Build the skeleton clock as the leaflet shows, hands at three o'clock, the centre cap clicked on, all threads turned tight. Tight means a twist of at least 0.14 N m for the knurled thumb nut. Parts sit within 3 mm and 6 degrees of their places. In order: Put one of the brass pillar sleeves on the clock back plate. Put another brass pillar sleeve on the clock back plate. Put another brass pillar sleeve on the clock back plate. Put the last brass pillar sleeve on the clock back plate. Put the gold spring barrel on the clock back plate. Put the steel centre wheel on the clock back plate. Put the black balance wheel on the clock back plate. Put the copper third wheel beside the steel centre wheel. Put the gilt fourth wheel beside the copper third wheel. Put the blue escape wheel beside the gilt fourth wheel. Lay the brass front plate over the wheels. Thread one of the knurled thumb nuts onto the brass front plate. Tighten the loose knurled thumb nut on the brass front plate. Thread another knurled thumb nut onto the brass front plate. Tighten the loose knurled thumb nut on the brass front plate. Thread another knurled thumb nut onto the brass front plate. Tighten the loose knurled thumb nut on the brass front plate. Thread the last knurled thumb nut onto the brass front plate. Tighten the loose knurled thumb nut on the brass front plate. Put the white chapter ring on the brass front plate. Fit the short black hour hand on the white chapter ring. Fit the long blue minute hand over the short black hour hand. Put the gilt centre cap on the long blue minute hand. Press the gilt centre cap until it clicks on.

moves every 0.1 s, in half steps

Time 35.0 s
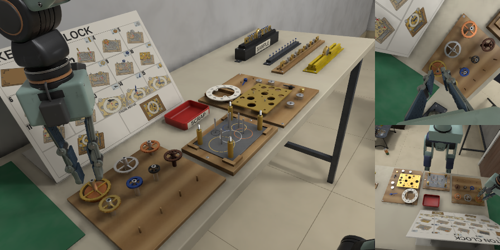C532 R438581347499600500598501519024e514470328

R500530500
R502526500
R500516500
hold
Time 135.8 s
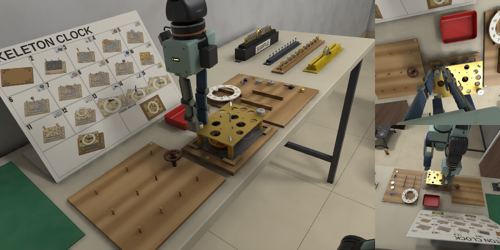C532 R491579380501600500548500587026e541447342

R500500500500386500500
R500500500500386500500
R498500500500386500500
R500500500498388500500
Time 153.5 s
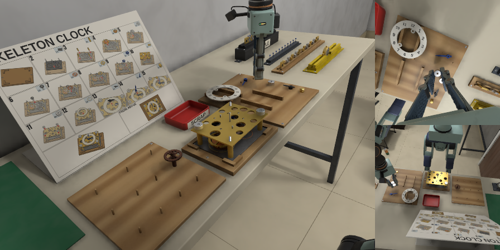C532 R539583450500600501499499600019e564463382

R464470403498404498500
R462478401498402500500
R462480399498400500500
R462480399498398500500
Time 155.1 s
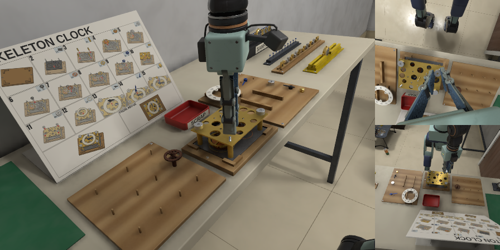C532 R507574367500600502476502403019e571444361

hold
hold
hold
R500502500498500498500
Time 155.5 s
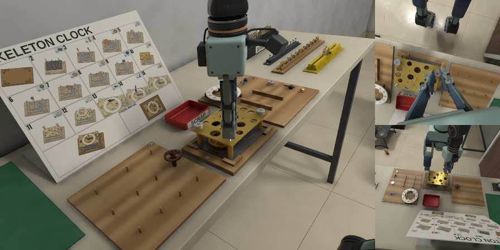C532 R507575366499600501478501402019e571444362

R500506500e498510516
R500510500500500498500e502512520
R500510500e502512516
R500510500e499508512
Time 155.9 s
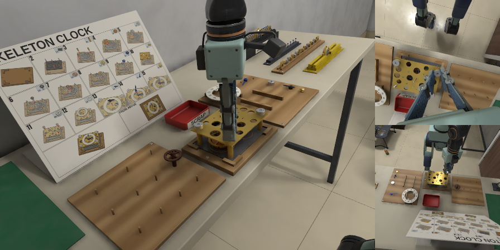C532 R507577366500600501478501402019e571447366

R500510500500506500500
R500506500500532502500
R500502500502562502500
R500500498502588502500
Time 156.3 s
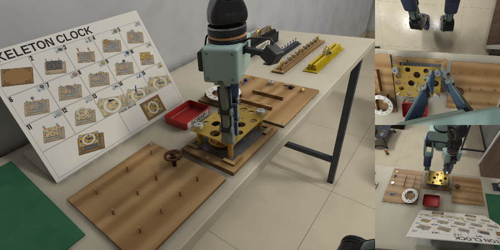C532 R507578366500600501462500408019e569446364

R500500500500604500500e477480457
R500500500500610500500
R500500500500616500500
R500500500500614500500
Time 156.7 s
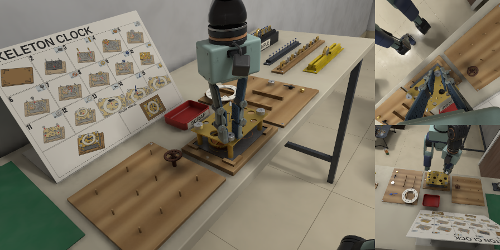C532 R507578366499600501404499473019e565442355

R500500500500614500500
R500500502500614500500
R500500502500614500500
R500500502500612500500
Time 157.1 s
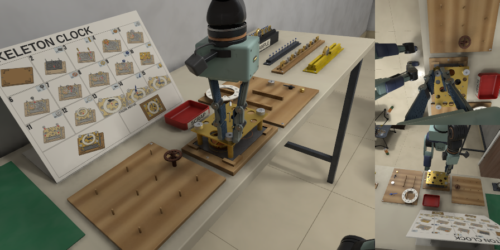C532 R507578366499600501417499556019e561441349

R500500502500612498500
R500500502500612498500
R500500502500614500500
R500500502500614500500
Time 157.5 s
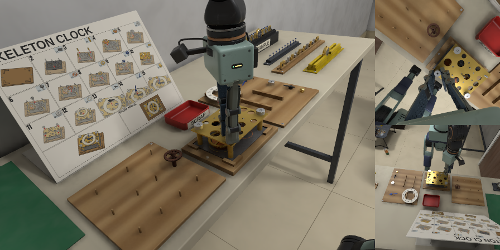C532 R507578366500600501477499597019e557440344

R500500502500616500500
R500500502500614500500
R500500502500614500500
R500500502500614500500
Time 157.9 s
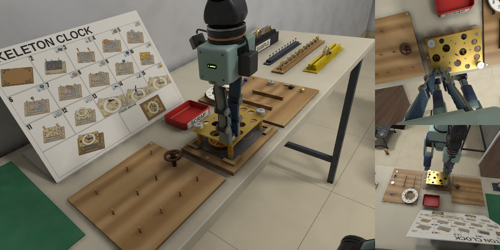C532 R507578366500600500569500572019e554439339

R500500500500612500500
R500500500502612500500
R500500500502614498500
R500500500500614500500
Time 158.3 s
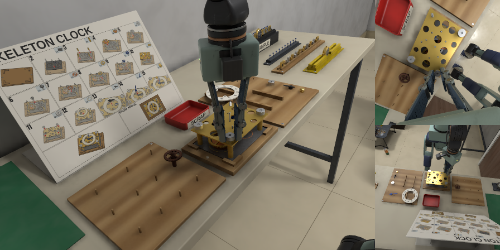C532 R507578366500600501600500494019e551439334

R500500500500612500500
R500500500500614500500
R500500498502612500500
R500500498502612500500
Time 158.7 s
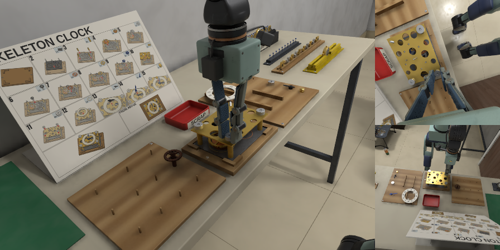C532 R507578366500600500569501428019e548440329

R500500498500616500500
R498500498500614500500
R498500498500612500500
R498500498500616500500
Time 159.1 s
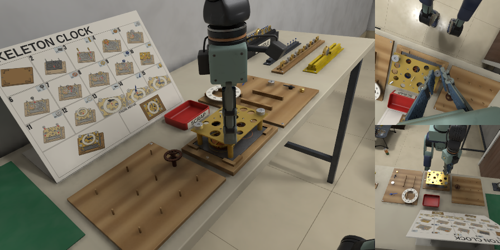C532 R507578366500600501480501402019e545441323

R498500498500614500500e473512460
R498500500500596500500e460522445
R498500500502576500500e455528436
R498500500502542500500
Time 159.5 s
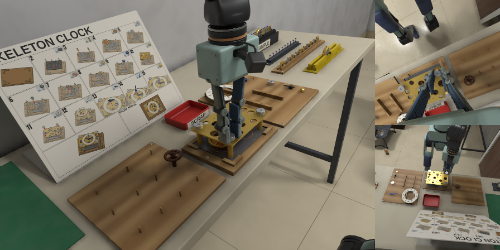C532 R507579366500600500423500437019e537445313

hold
hold
R498500500500500500510
R498500500500500500507
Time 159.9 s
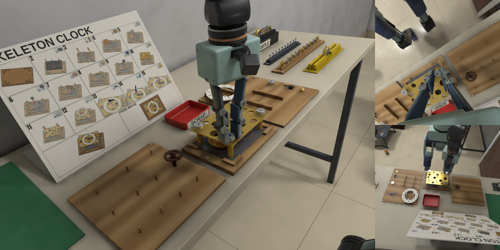C532 R507579366500600501415500447022e536446311

hold
hold
R500500500500494498500e495506493
R500500500500468498500e493508491
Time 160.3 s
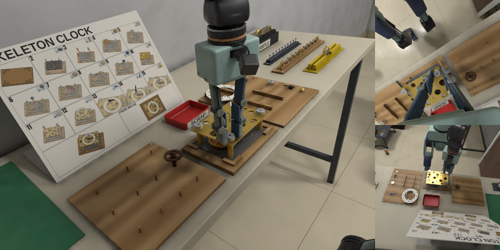C532 R507578366500600501416501446026e536446311

R502502500500436500500
R502502500500410500500
R502500502500394500500
R500498500500388500500
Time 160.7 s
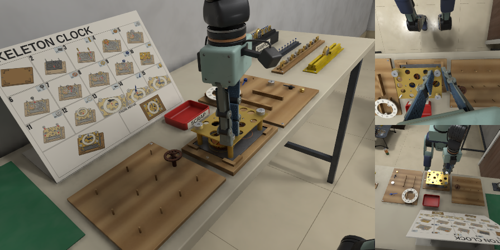C532 R507579366500600501454501411026e539444315

R500498500498386500500
R500500500498386500500
R500500500500388500500
R500500500500386500500
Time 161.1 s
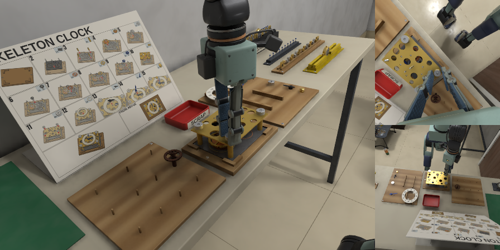C532 R507579366500600501547501412026e543442322

R500500500500386500500
R500500500500388500500
R502498500498388500500
R500498502498386500500
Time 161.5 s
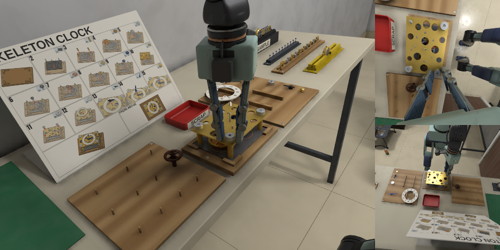C532 R507579366500600501595500469026e547440328

R500500502500386500500
R500502500500388500500
R500500500500388500500
R500500500498386500500
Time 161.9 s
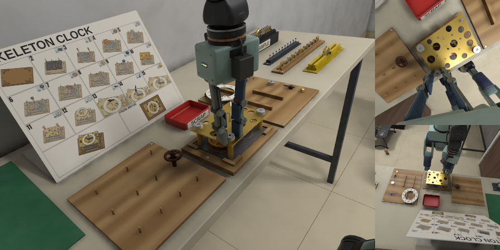C532 R507579366500600501585500552026e551440333

R500500500498384500500
R500500500500384500500
R500500500500388500500
R500500500500386500500
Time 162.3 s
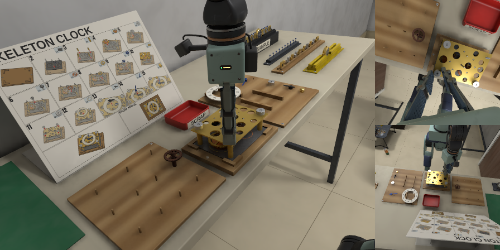C532 R507578366500600501505499600026e553439338

R500500502500386500500
R500500500498388500500
R500500498498384500500
R500502500500386500500
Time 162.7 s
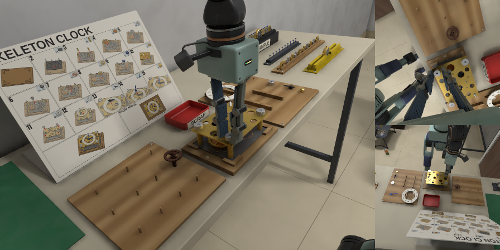C532 R507578366500600500427500568026e556440343

R500502500500386502500
R500500500500386502500
R500500500500386500500
R500500498500386500500
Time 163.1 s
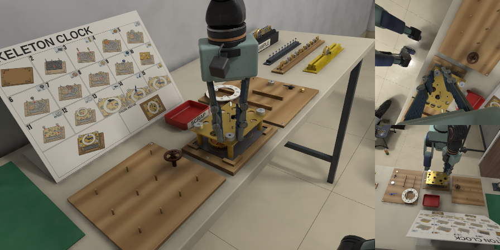C532 R507578366500600501400500499026e560441348

R500500498500386500500
R502500500500388500500
R500500500500390500500
R500500500500402500500
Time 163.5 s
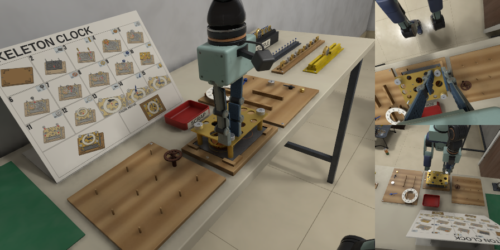C532 R507578366500600501444501417026e564442355

R502500498500422500500e527516544
R500500500500458500500
R500500502500488502488
hold
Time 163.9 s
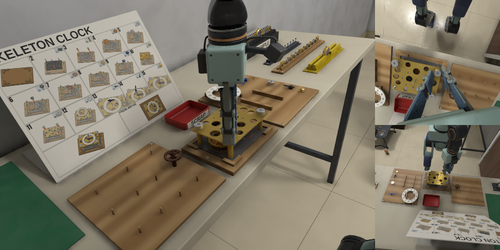C532 R507578366499600501478501402025e567444360

hold
R500500500498500500500
R500500500498506500500e503504508
R500500500500532500493e503504508
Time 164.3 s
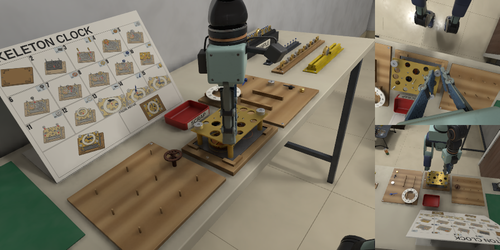C532 R507579366499600501476501403019e568444361

R500500500500562500504
R500500500500588500500
R500500500500604498500
R500500500500612498500
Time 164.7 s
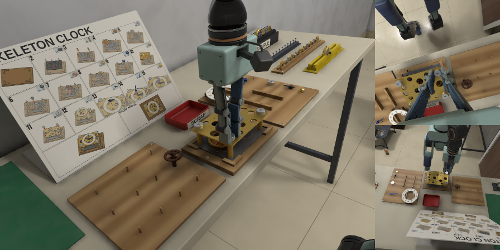C532 R507579366499600501432500427019e565443357

R500500500500616500500
R500500500500616500500
R500500500500612500500
R500500500500614498500
